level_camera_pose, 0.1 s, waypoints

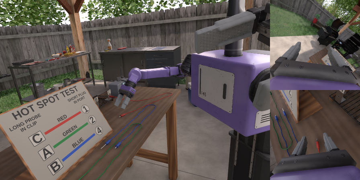R -131 436 1031, -51 74 -43, -64 0 76, 57. L 97 44 194, -96 21 -16, -23 -37 90, 94. Base. Camera 515, -3 32 95, 100 9 0
R467609508449574457436500576057 L524511299404521484477463590094 B500500500

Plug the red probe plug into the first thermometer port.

R471622512449574457436500577035
